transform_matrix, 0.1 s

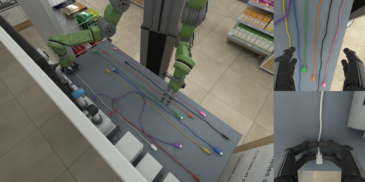R 409 -465 -4, 0 0 -100, 96 -29 0, 0, tips 18 -8 130, 18 5 130, -18 13 129, -18 -15 129. L 350 238 69, 0 0 -100, -96 26 0, 126, tips 18 74 147, 18 -74 147, -18 -74 147, -18 74 147. Base. Camera 843 216 821, -48 -20 -85, -39 92 1
right matrix: 0.290 0.957 -0.001 0.409 0.957 -0.290 0.004 -0.465 0.004 -0.002 -1.000 -0.004; gripper: 0.000; thumb: 0.018 -0.008 0.130; index: 0.018 0.005 0.130; middle: -0.018 0.013 0.129; ring: -0.018 -0.015 0.129
left matrix: -0.264 -0.965 0.000 0.350 -0.965 0.264 -0.002 0.238 0.002 0.000 -1.000 0.069; gripper: 0.126; thumb: 0.018 0.074 0.147; index: 0.018 -0.074 0.147; middle: -0.018 -0.074 0.147; ring: -0.018 0.074 0.147
base: 0.000 0.000 0.000

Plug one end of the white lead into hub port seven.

right matrix: 0.289 0.957 -0.002 0.408 0.957 -0.289 0.004 -0.465 0.003 -0.003 -1.000 -0.001; thumb: 0.018 0.010 0.115; index: 0.018 -0.023 0.106; middle: -0.018 -0.014 0.109; ring: -0.018 0.013 0.110
left matrix: -0.264 -0.965 0.001 0.351 -0.965 0.264 -0.003 0.238 0.002 -0.001 -1.000 0.068
